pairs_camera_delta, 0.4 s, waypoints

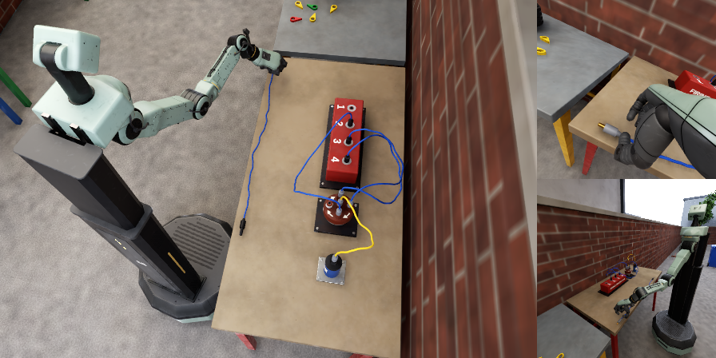R 22 -515 1932, 11 24 96, 98 11 -14, 15, tips 22 32 128, 23 80 131, 8 53 89, -13 49 79. Base. Camera 2345, -6 -48 -88

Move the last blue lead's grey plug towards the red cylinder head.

position x=+4 y=-4 z=+38 rotation rx=+0.4 ry=+0.0 rz=-1.2 grip=+1 thumb thumb_x=+0 thumb_y=+0 thumb_z=+0 index index_x=+0 index_y=+0 index_z=-1 middle middle_x=+0 middle_y=+0 middle_z=+0 ring ring_x=+0 ring_y=+0 ring_z=+0 | base forward=+0 left=+0 turn_left=+0.0
